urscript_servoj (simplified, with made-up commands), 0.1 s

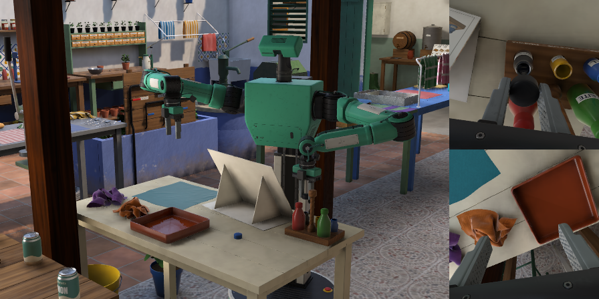R joints 118 57 -106 106 -73 93 -99, 544 -315 377, -1 0 -100, 56 83 0, 79. L joints 86 57 -103 127 78 -79 54, 436 236 146, -1 0 -100, 32 95 0, 32. Torso joints 696. Base. Camera 2605 886 887, -88 -41 -24, -42 91 -1
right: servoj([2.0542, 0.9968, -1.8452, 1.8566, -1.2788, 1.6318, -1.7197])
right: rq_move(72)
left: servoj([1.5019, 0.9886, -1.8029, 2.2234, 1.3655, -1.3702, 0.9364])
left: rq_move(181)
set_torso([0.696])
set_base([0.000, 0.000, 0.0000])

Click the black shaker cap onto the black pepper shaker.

left: servoj([1.4947, 0.9853, -1.8056, 2.2201, 1.3571, -1.3655, 0.9385])
left: rq_move(204)
set_base([0.000, 0.000, -0.0001])
